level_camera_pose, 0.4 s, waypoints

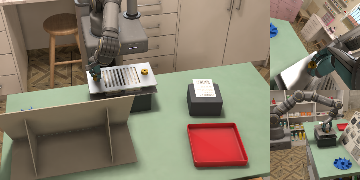R -150 828 1084, 0 100 0, -48 0 88, 26, tips 13 21 104, 20 59 105, 5 59 105. Base. Camera 1748, 0 64 77, 100 0 0
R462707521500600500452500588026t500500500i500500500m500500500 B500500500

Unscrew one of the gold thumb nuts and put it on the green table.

R462707521500600500412500547008t501512497i499494499m501494498
